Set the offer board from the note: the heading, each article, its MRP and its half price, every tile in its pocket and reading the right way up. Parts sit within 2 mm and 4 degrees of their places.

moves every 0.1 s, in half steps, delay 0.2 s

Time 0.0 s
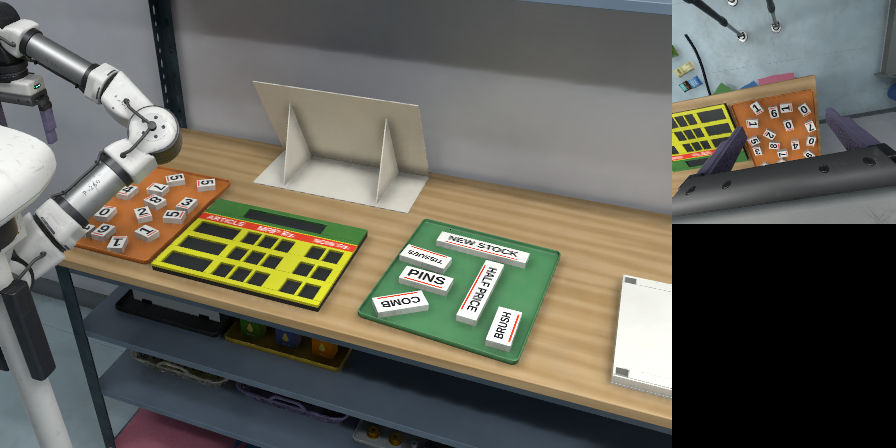C533 R345663576500600499406501534110e418647546

hold
R501502506502502500500
R505506515504506501500e505492487
R507514530508512502500e509480471
R512518546512516501500e510484476
R517522561516522502500e509498488
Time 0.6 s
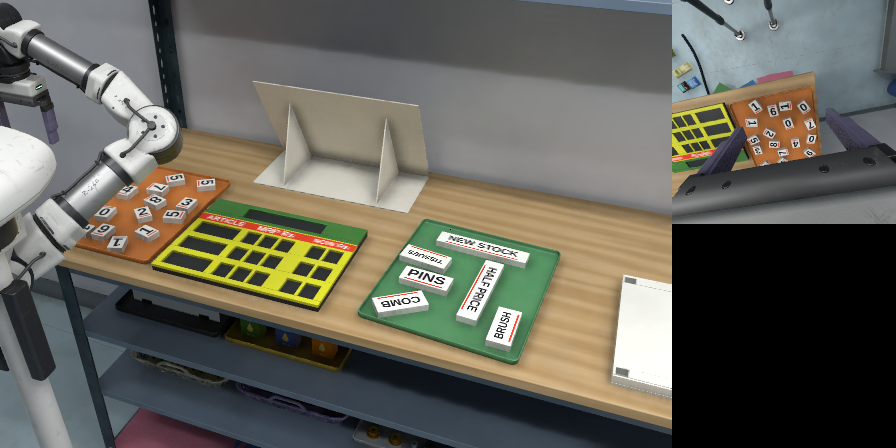C533 R346664578500600501407499537110e419646545

R522526575520528503500
R529526581522530503500
R530522581522532503500
R533520580524532503500e507520504
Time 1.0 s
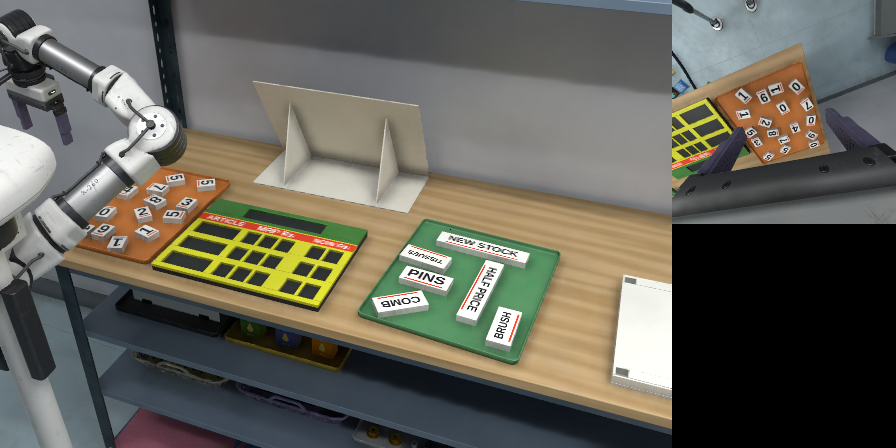C533 R350669592500599514415493553110e421645541

R535516580524530502500e506522508
R537514580522530501500
R540510577522532503500
R542508575524532503500
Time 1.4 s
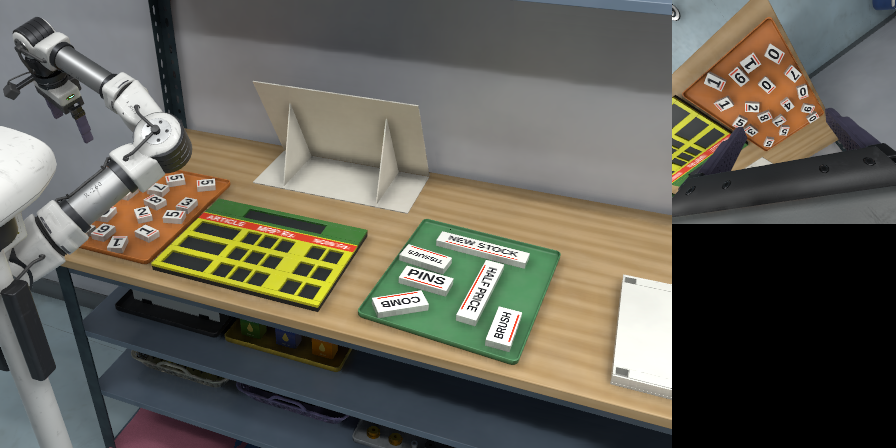C533 R357673610504595530430482569110e422648541

R544506574524530502500
R547502572524530502500
R548498569524532503500
R550496567522532503500
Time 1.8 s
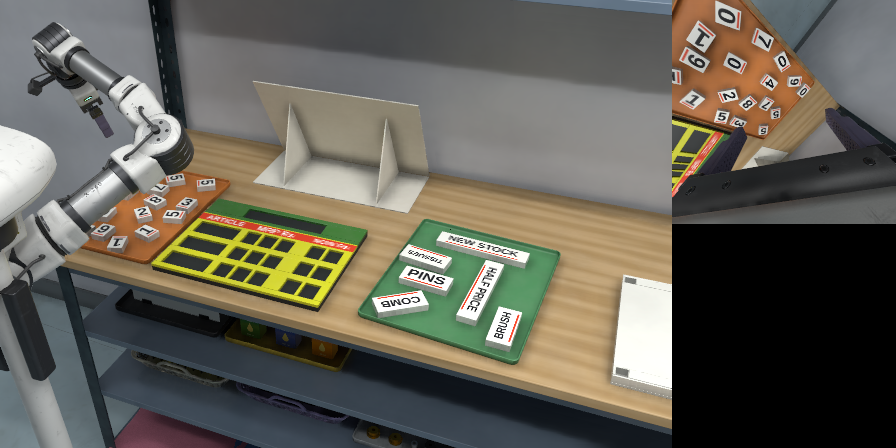C533 R367675626511589543447468579110e423649542

R553496566522530501500e500514510
R553494562524530502500e500524516
R554492560524532503500
R555488556522532503500
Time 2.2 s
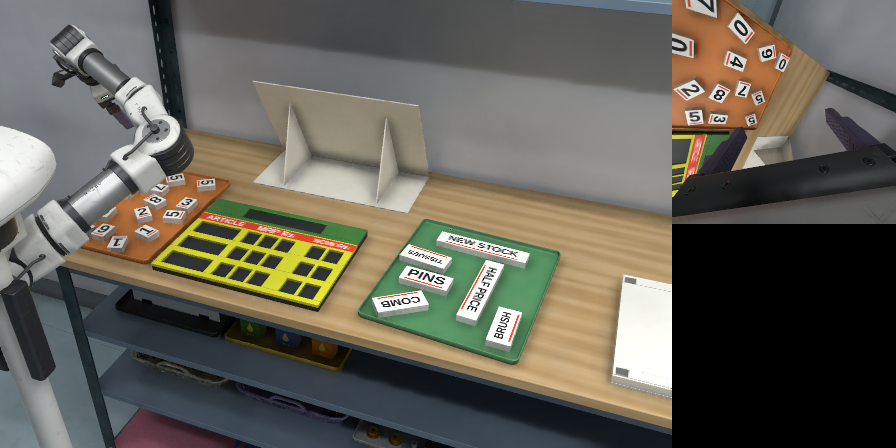C533 R378674641521582554467454583110e422650543

R556486552522532501500
R558484550522530501500
R559482549522530503500
R559482545524532503500
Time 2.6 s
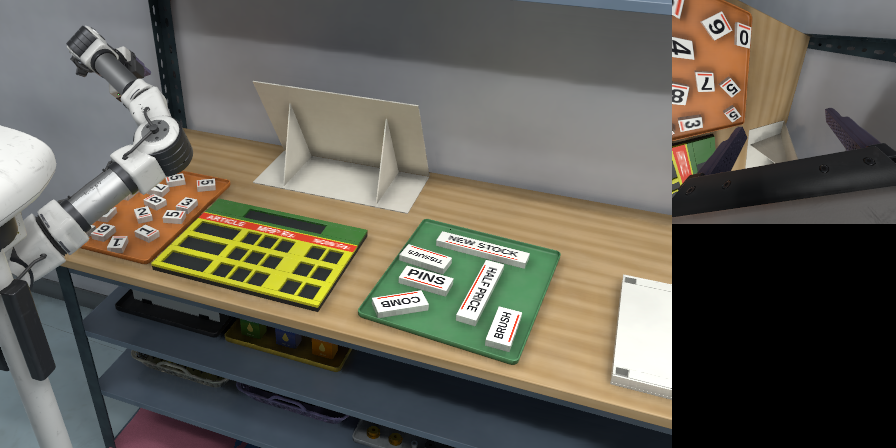C533 R390672653533573560488440579110e421652546

R558480540524532502500
R557478538522530501500
R558478534522530501500
R561478531522530503500
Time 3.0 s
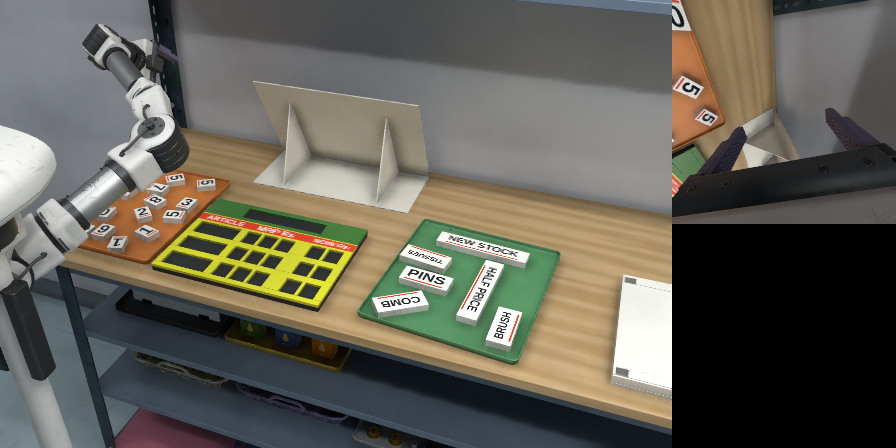C533 R403668662546563562506428569110e419652549

R559478528522530503500
R558476526522532501500
R557476521522532501500
R556478517522530501500
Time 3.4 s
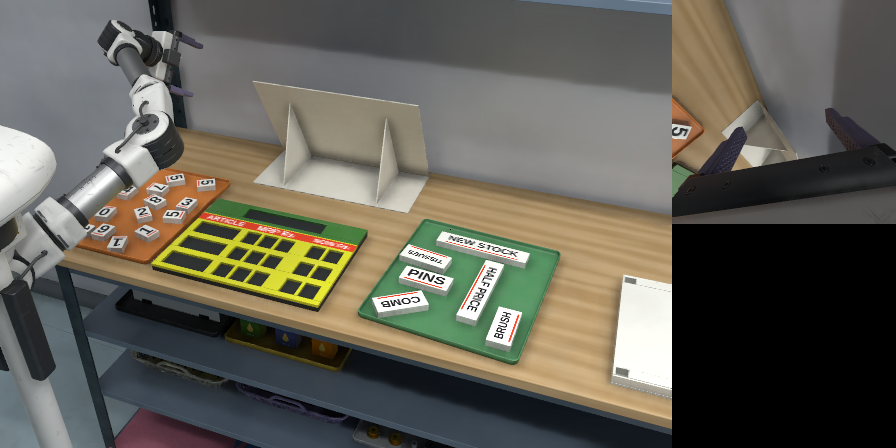C533 R416663669559554559522418553110e416652552

R556480515522530501500
R554480515522530503500
R553480512522530503500
R550484507522532501500
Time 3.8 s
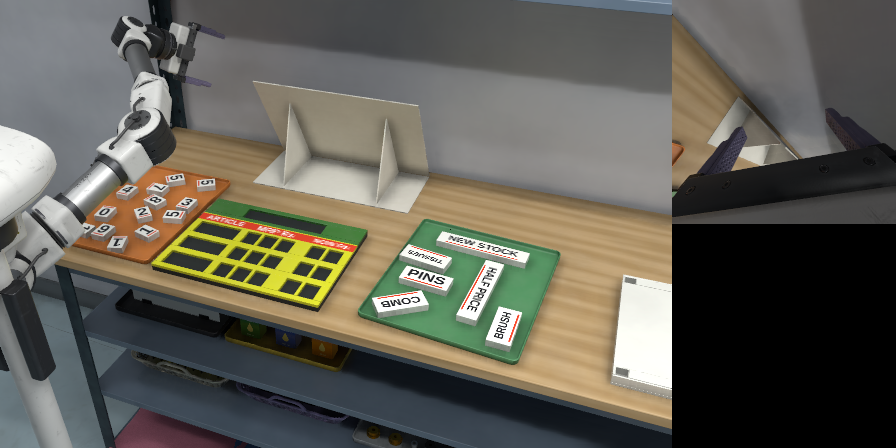C533 R429658673572546552533411532110e411653557

R548486505522532501500
R546486505520528503500
R540488503518526502500
R533492501516522502500
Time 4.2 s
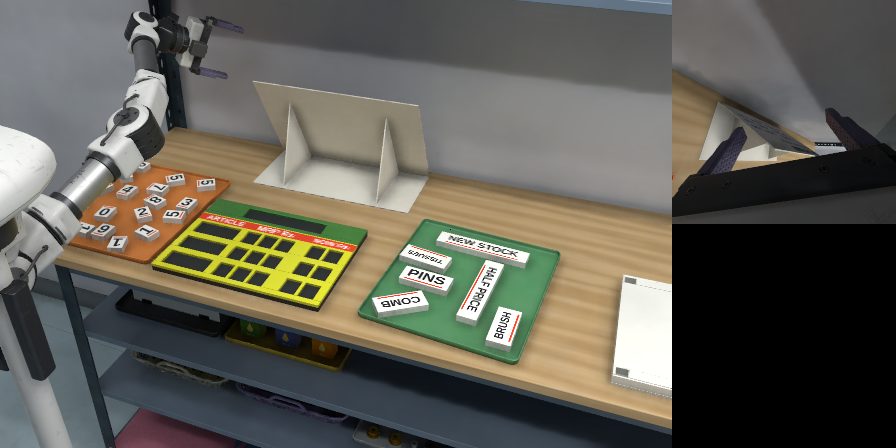C533 R440654675582539541540409508110e404654563

R524496502512518501500
R516496500508512500500
R508498500504506499500
R504498499502504499500
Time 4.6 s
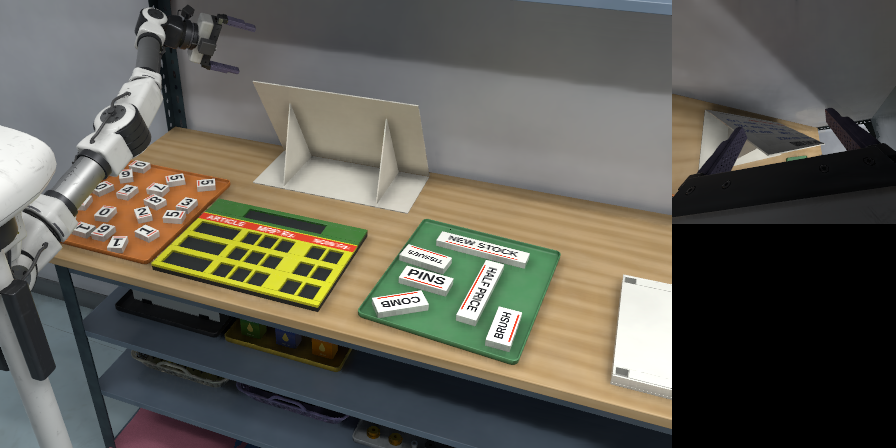C533 R447653675587537532541409492110e396655569

hold
hold
R488508497499500504500
R475518494498500510500
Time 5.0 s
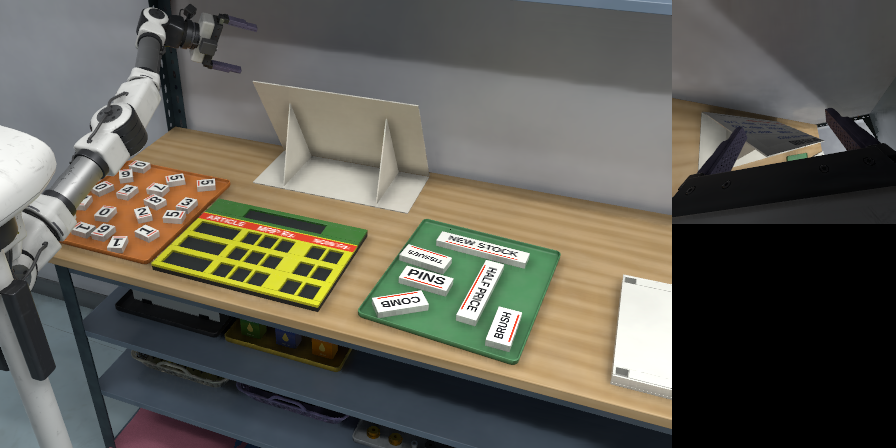C533 R447652675588536530540409489110e394656570

R458532488494500515500
R444544483494500519500
R436554475492500525500
R434562466489500530500e527516490
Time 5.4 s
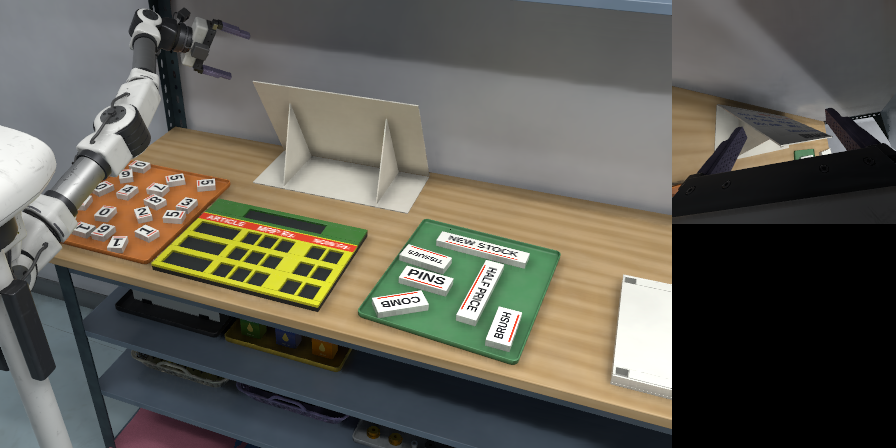C533 R440658673585544529548413492110e395656569

R439564461488500534500e529522490
R448562457488500534500
R456558451488500534500
R463554446488500534500
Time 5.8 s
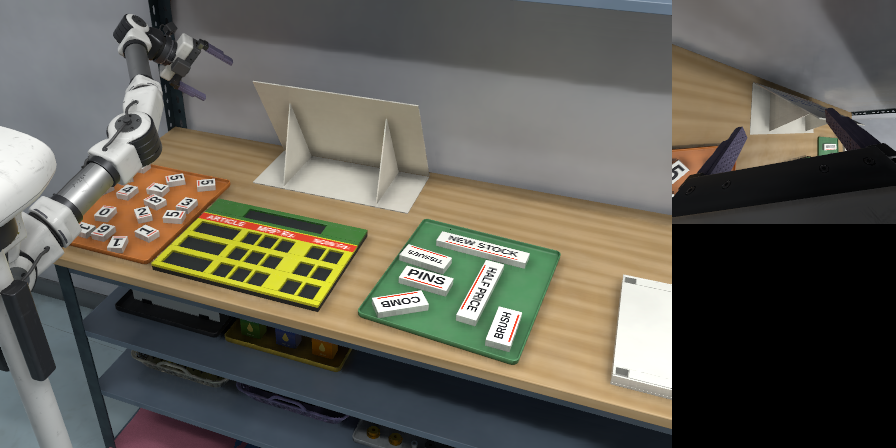C533 R427671666573563526566425498110e402659567

R471550446488500532500e541512473
R478550446488500532500e541496466
R483546441488500534500e542490460
R485540439488500534500e541488456
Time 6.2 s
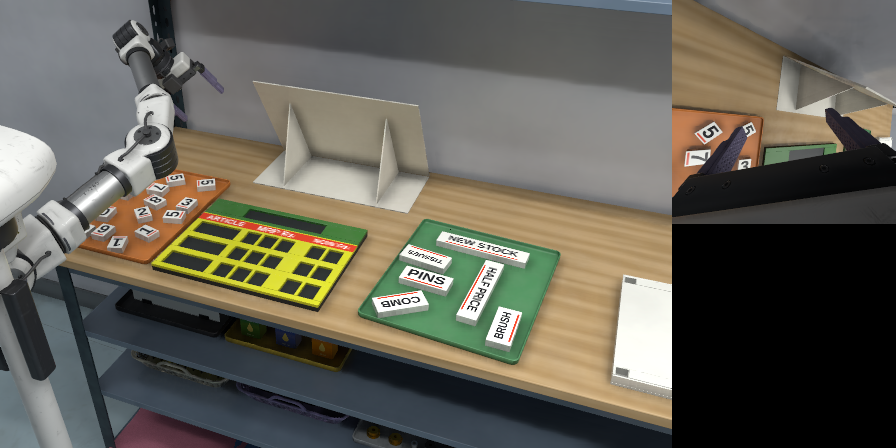C533 R419682654556581520582442503110e411663561

R487536440488500534500e539488456
R489534440488502534500e537494457
R491530440488502534500e532492458
R493524443488500534500e532502458
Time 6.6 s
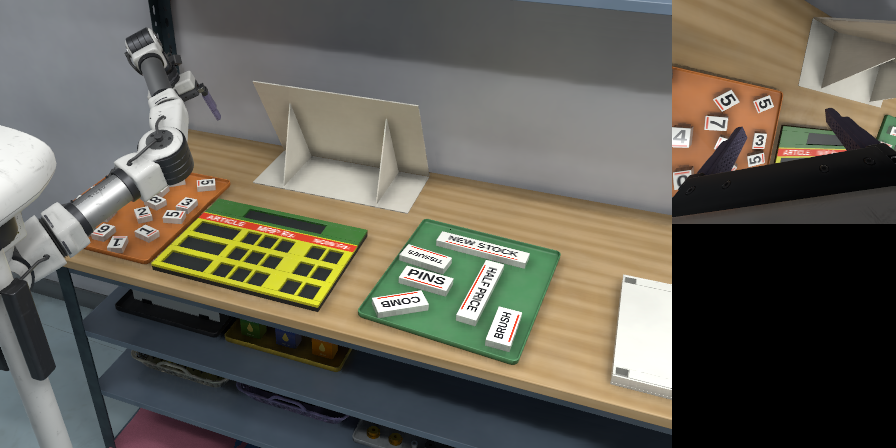C533 R416691641534593512593465507110e420660552

R493518449489500530500e527502463
R492514457489500528500e520496468
R492510465493500523500e516500475
R495504476494500517500
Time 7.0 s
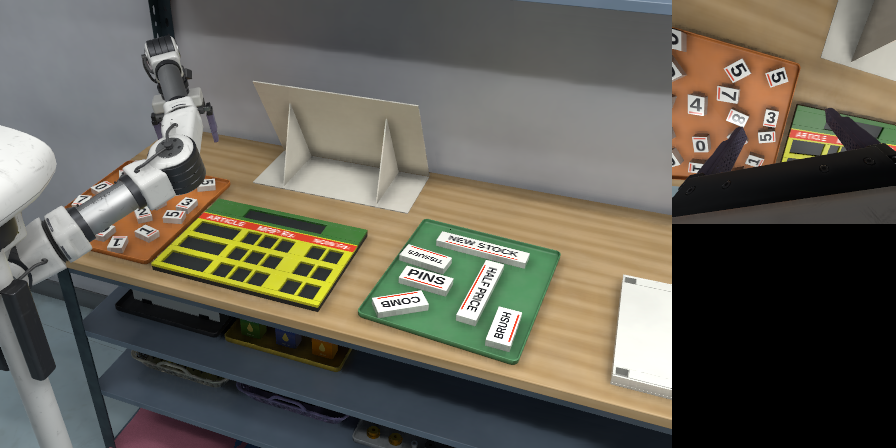C533 R415696629512599504599487509110e427660543

R497504485495500511500
R497502493498500508500
hold
R500500498
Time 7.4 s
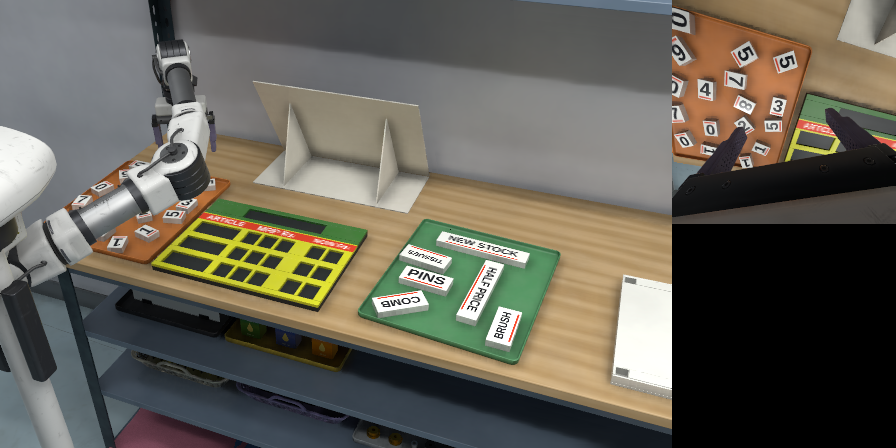C533 R413697624501600500600499509110e430661539

hold
hold
hold
B500497496
B500492489
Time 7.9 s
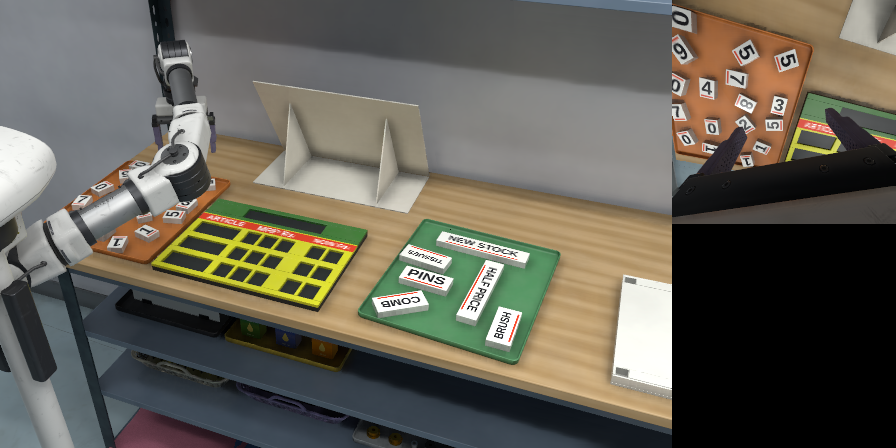C533 R413697624500600500600500509110e430661538

B500485481
B501480474
B501475468
B500470462
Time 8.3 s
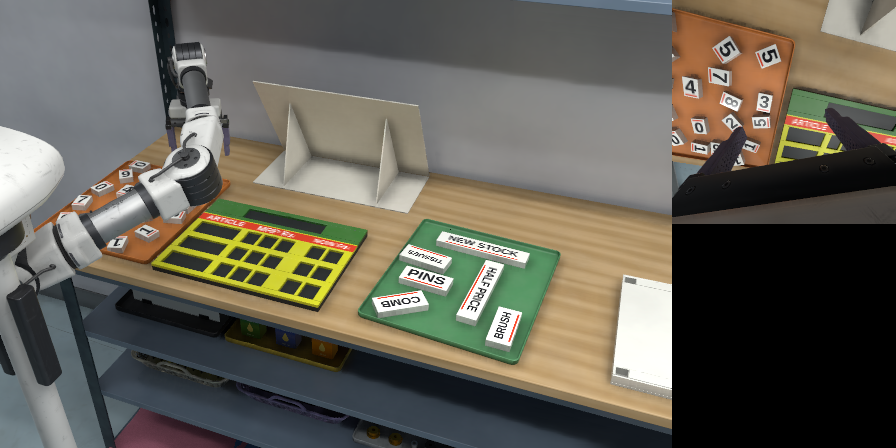C533 R425697619500600500600500505110e436661534

R500500500 B500466456
R502500499500500500500 B500463452
B500461449
B499459447
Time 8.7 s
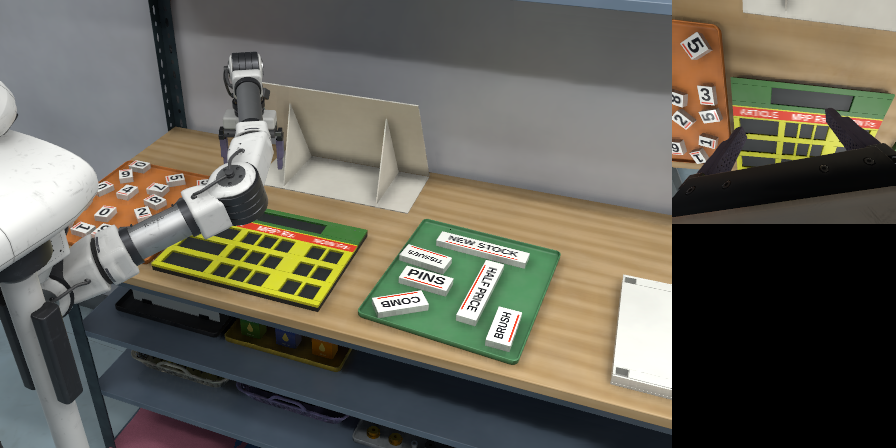C533 R459697602500600500600500493110e458661518

B499459446
B499459446
B500460447
B500462450
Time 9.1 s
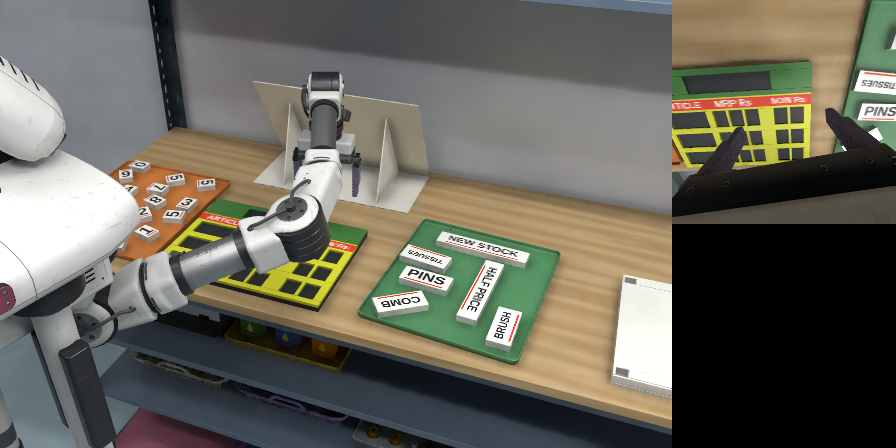C533 R501697573500600500597500477110e486661491

B500465454
B500468459
R498498501 B500472464
B500477470
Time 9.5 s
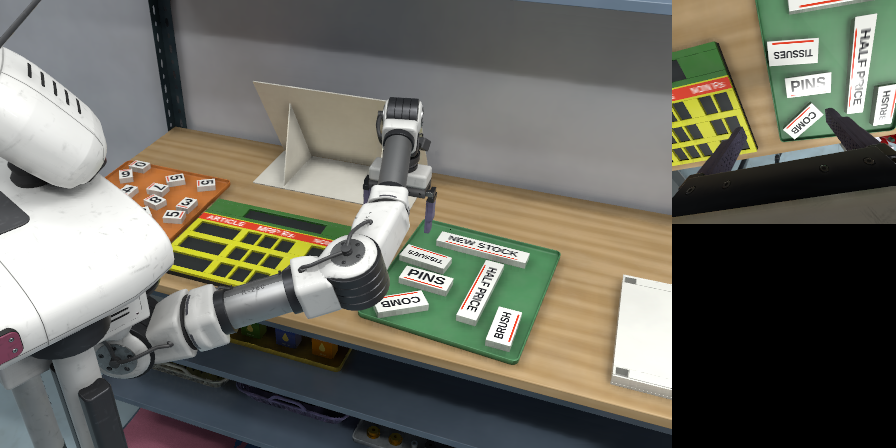C533 R535697541500600500593500463110e508661461

B501483477
B501488485
B500494492
hold
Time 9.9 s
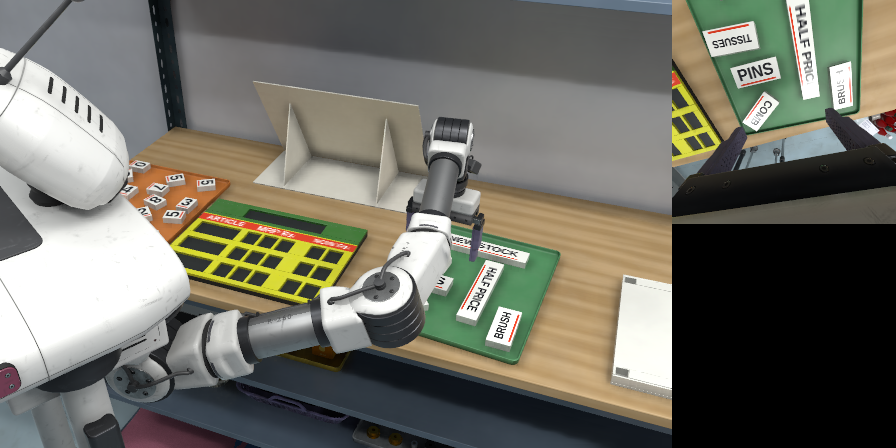C533 R551697521500600500589500455110e519661441

hold
hold
hold
hold
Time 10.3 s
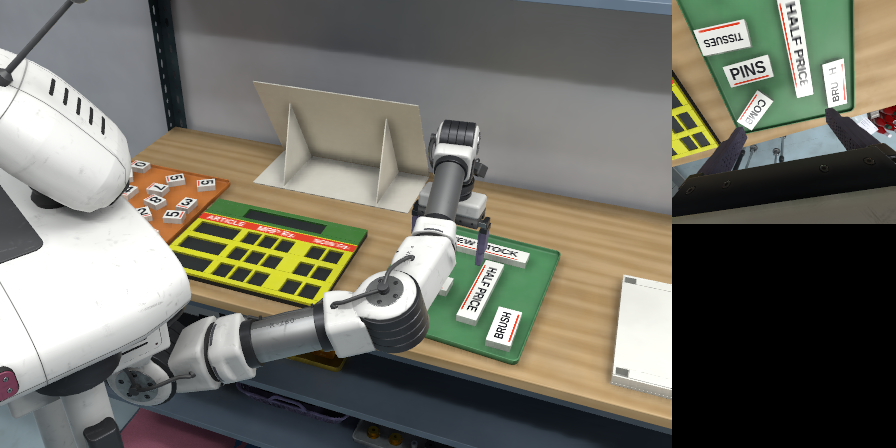C533 R553697519500600500589500454110e521661438

hold
R500500500500500500460
R505506503500500500460
R512512509500500500460
R521522515
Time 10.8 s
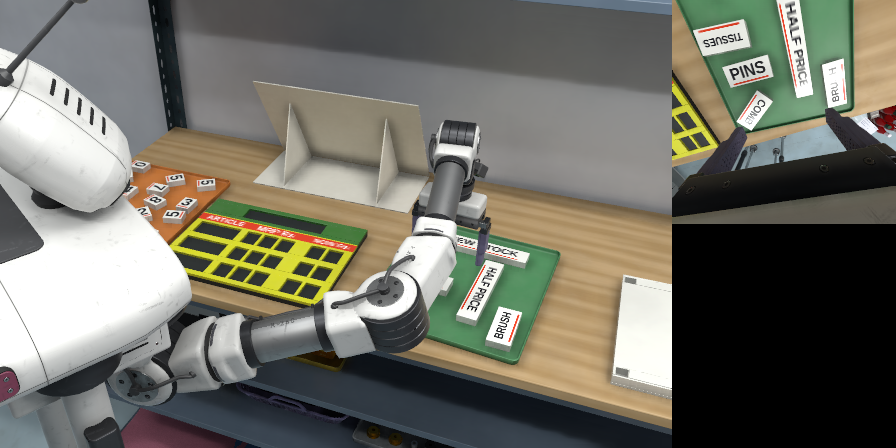C533 R553697519500600500589500454110e521661438

R528530519500500500460
R535540525500500500460
R542548530500500500472
R546552531
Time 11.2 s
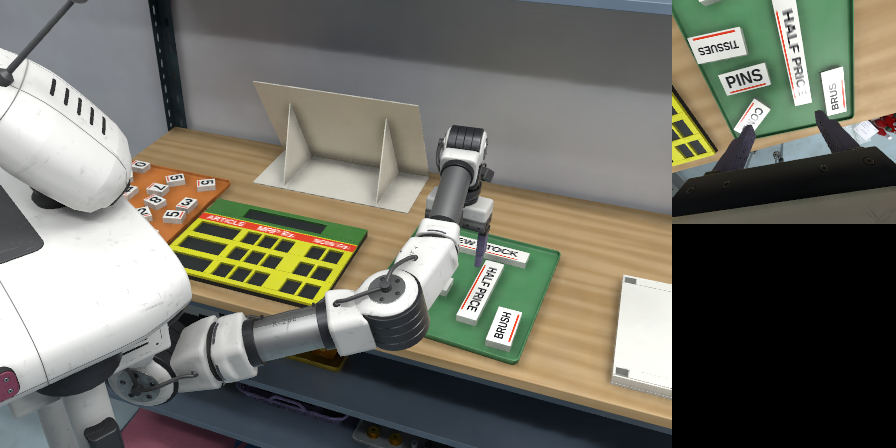C533 R557701522500600500589500454076e521663442

R546554531500498498500
R541552528
R537548527
R530542521
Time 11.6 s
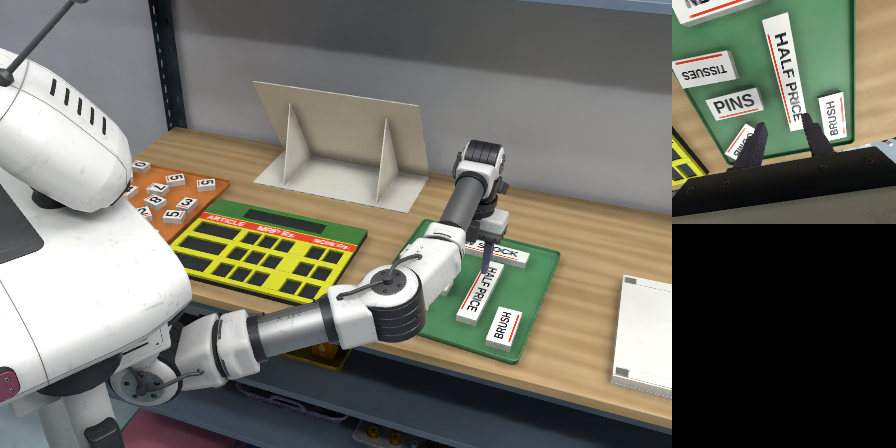C533 R567712528499600500589501455048e522669452

R523536516
R516524510
R509516506
hold
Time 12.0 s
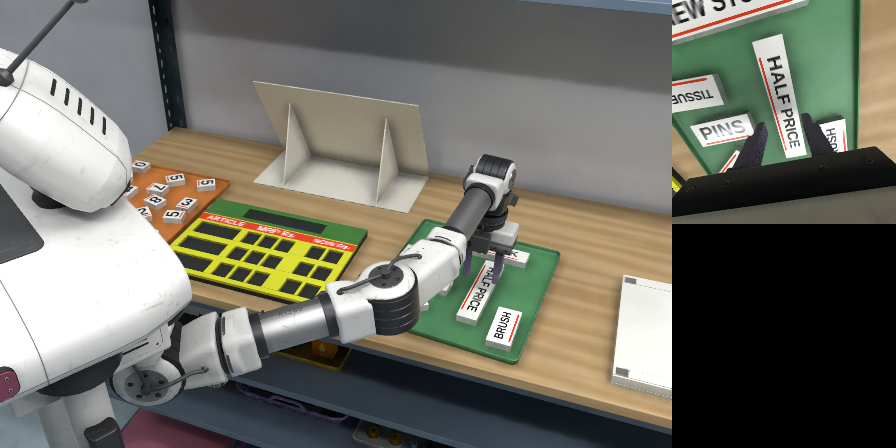C533 R573722533500600500589500455048e521674460

hold
hold
hold
hold
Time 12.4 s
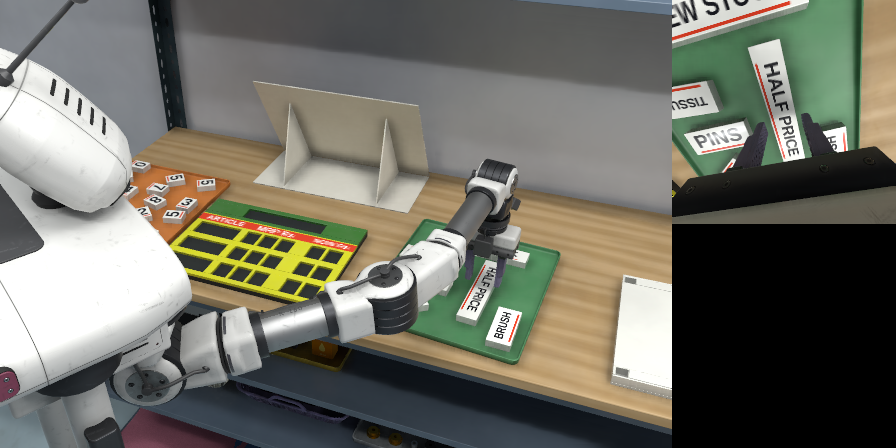C533 R574724534500600500589500455048e521675462

R500510502
R499518504
R499524504
R500522502500498500500
R500518500
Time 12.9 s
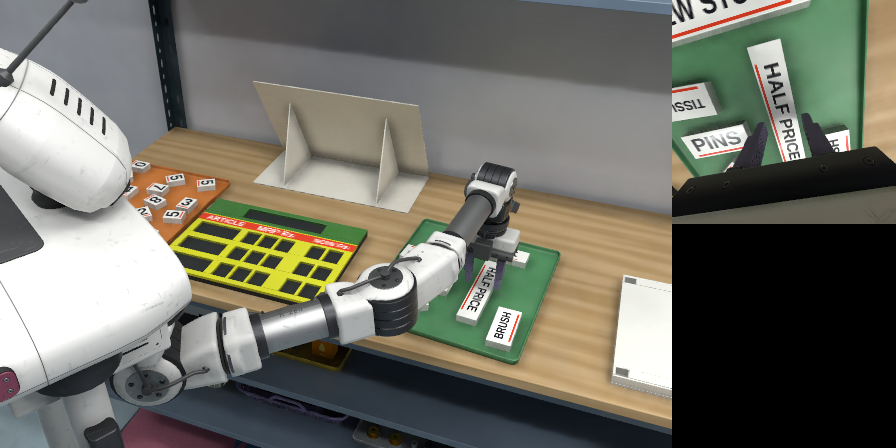C533 R574726534500600500589500455048e521676462

R500514498
hold
R500502500
R500500500500500500481
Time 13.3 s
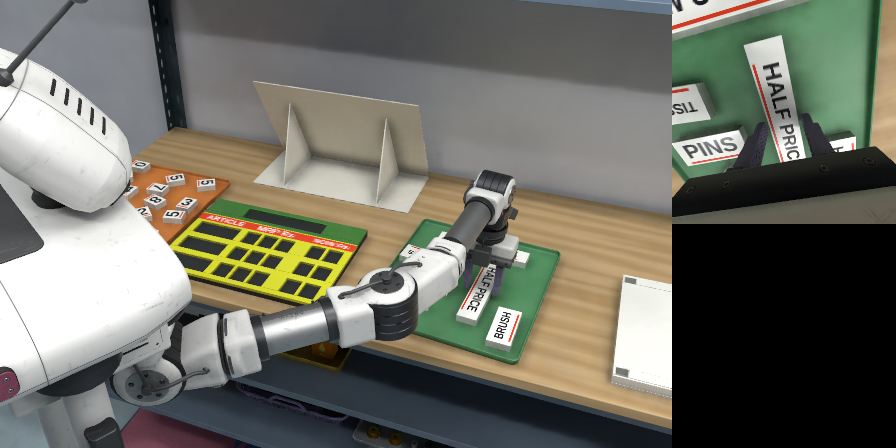C533 R574730534500600500590500456048e521678461

hold
hold
hold
hold
hold
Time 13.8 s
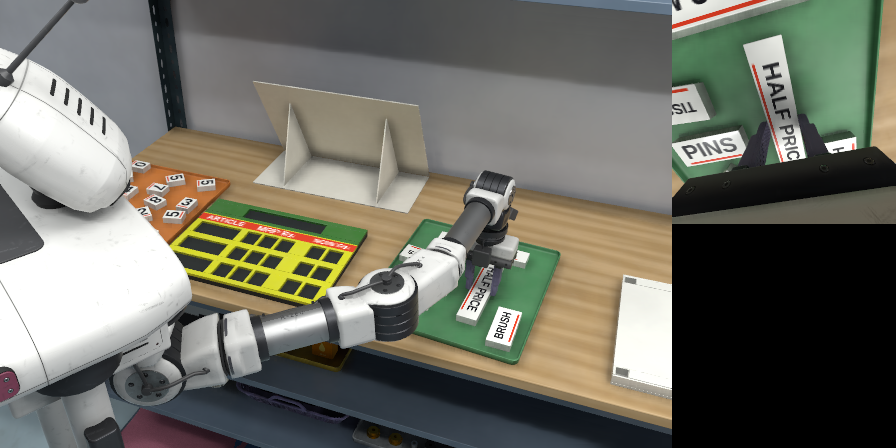C533 R574730534500600500590500456040e521678461

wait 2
R500492500
R500482500
R500472500
R498466501
R488466507500496500500
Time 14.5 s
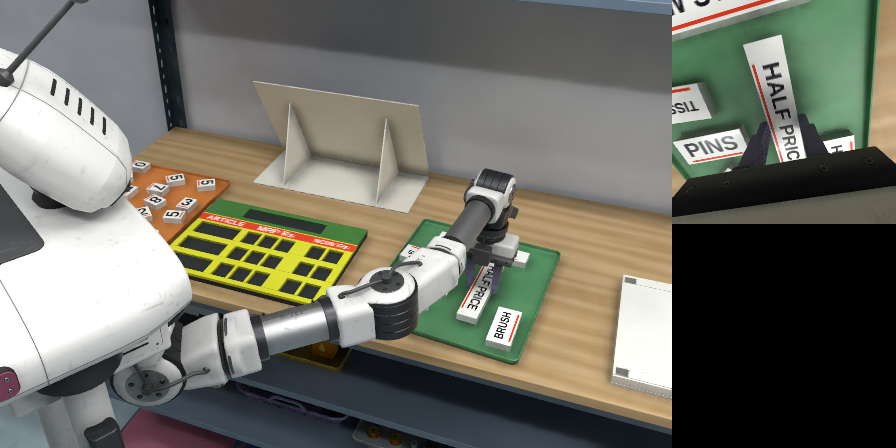C533 R574728534500600500590500456039e521677462

R478468513500490500500
R462474524500484500500
R447482533500476500500
R433490542500468500500
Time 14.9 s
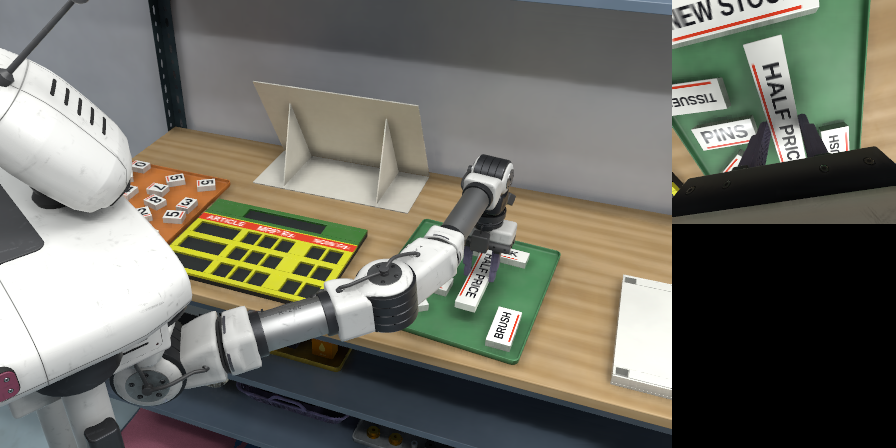C533 R572721536500600500591500459039e520673462

R423494550500464500500
R416496552500464500500
R416498552500464502500
R416500552500462502500
